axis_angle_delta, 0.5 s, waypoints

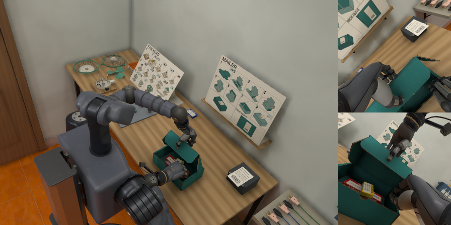R 416 -66 105, 59 -1 -81, 81 -3 59, 0, tips 15 46 122, 21 53 126, 4 50 125, -12 51 121, -27 53 109. L 492 5 179, -27 5 -96, -94 19 28, 54, tips 15 -10 125, 21 -79 125, 4 -79 125, -12 -75 122, -27 -77 109. Base. Camera -234 -599 1211, 53 54 -66, 77 -64 9

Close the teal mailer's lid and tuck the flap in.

right position: 2.3 -9.3 0.5; rotation: -0.30 -0.55 0.78 1.8; thumb: 0.0 -0.2 0.0; index: 0.0 -0.4 -0.1; middle: 0.0 0.0 -0.1; ring: 0.0 0.0 0.0; little: 0.0 0.0 0.0
left position: 0.2 0.0 -0.2; rotation: 0.73 -0.68 -0.13 0.2; gripper: 3.8; thumb: 0.1 -0.5 0.0; index: 0.0 0.3 0.0; middle: 0.0 0.0 0.0; ring: 0.0 0.0 0.0; little: 0.0 0.0 0.0
base: 0.0 0.0 0.0
